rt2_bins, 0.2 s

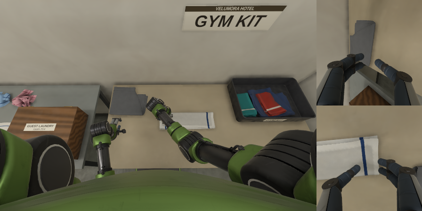R 453 -43 77, 0 0 -100, 0 100 0, 41, tips 0 -29 145, 12 28 147, -12 28 147. L 371 258 186, 67 -7 -74, -74 0 -67, 25, tips 0 21 145, 12 -20 147, -12 -20 146. Base. Head 0 64. Camera 94 0 1028, 44 0 -90, 0 -100 0

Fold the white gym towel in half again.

0 128 127 125 128 128 128 173 128 128 128 128 128 128 128 128 128 128 128 128 128 128 128 206 128 128 128 128 128 128 128 128 128 128 128 128 128 128
